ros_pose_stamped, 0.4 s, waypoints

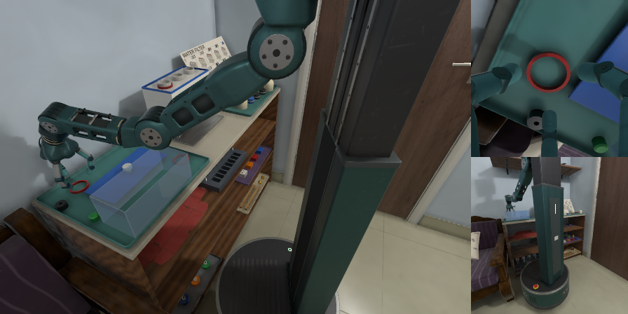R 697 -47 836, 3 -2 -100, -95 32 -3, 67, tips 0 -42 152, 36 21 153, -36 21 153. Base. Camera 121 515 1362, 7 -79 -61, -100 -7 -2
pose: {position: {x: 0.6973, y: -0.0475, z: 0.8358}, orientation: {x: -0.582, y: 0.813, z: -0.017, w: 0.005}}
gripper: {position: 0.0669}
thumb: {thumb_x: 0.0000, thumb_y: -0.0419, thumb_z: 0.1525}
index: {index_x: 0.0364, index_y: 0.0210, index_z: 0.1527}
middle: {middle_x: -0.0358, middle_y: 0.0207, middle_z: 0.1526}
base: {forward: 0.0000, left: 0.0000, turn_left: 0.000}

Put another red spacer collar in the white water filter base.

pose: {position: {x: 0.6991, y: -0.0468, z: 0.7985}, orientation: {x: -0.590, y: 0.807, z: 0.002, w: 0.002}}
gripper: {position: 0.0674}
thumb: {thumb_x: 0.0000, thumb_y: -0.0420, thumb_z: 0.1524}
index: {index_x: 0.0369, index_y: 0.0214, index_z: 0.1528}
middle: {middle_x: -0.0361, middle_y: 0.0205, middle_z: 0.1526}
